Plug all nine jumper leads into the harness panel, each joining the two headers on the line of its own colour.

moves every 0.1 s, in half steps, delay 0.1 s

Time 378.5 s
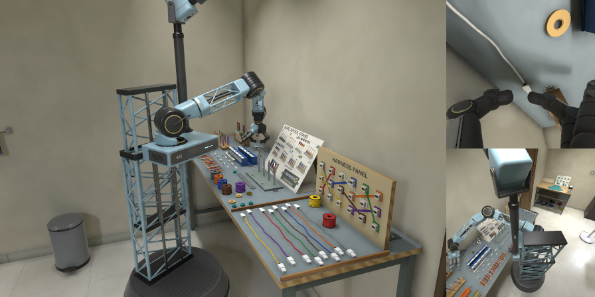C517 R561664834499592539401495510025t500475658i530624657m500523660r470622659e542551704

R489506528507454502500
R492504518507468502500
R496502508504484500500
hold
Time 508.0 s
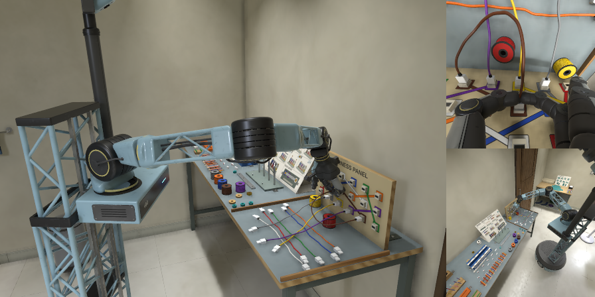C517 R615647567536592516467496594000t500486656i530606672m500508658r470605672e524558465

R500496500t500486503m500517502r500519485
R495488498t500485503m500519502
R488474496t500488502m500515502r500509492
R474460499501492502500t500496500i500503497m500505500
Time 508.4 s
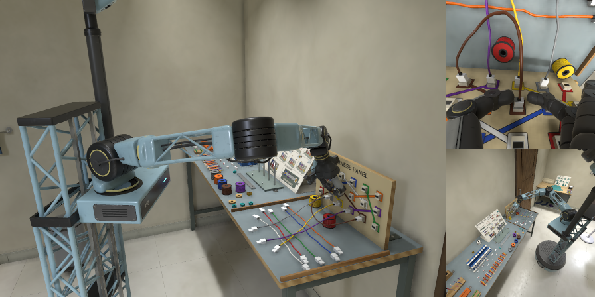C517 R614645567535592516466496594030t500473658i530623658m500526660r470619662e523556464

R453448507500480500500m500499500e481474471
R429458516500462500500t500501500r500503497e478488459
R407478526502446499500i500503497r500503497e477506451
R395498533502436499500e479520450
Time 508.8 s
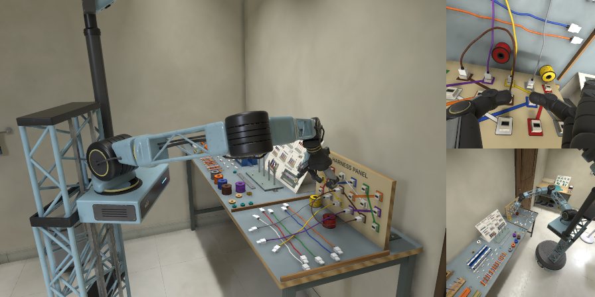C517 R600636570530592525444496582030t500472658i530622659m500525660r470619662e519553456

R391508534502432499500r500503497e487536458
R394522535503432501500e491546463
R397544534503436501500r500503497e496558472
R401562532503438501500r500503497e502570482
